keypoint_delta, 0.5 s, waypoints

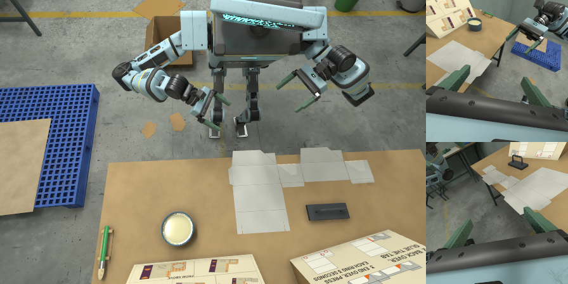R 68 764 481, 84 47 -28, -35 8 -93, 110. L 305 675 509, -74 55 -39, -42 7 90, 110. Base. Camera 1679, 4 90 43, 100 -4 0

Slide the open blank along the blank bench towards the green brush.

R475549482458576438378556485 L500500500
